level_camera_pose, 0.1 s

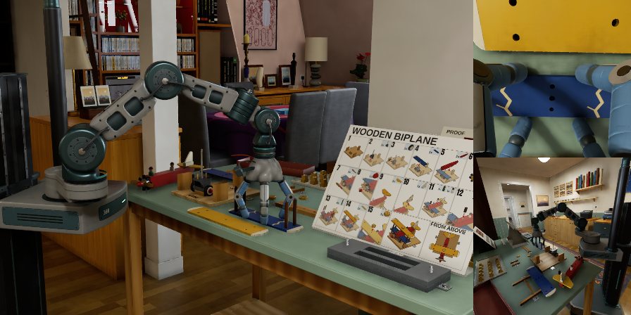R 76 449 1454, 0 100 0, 4 0 100, 84, tips 0 -52 157, 50 0 157, 0 51 157, -50 0 157. Base. Camera 470, 0 20 98, 100 0 0
R519612613500600500504500600084t500500500i500500500m500500500r500500500 B500500500

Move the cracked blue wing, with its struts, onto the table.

R519612613500600500504500600089t500497501i505500501m500503501r496500501
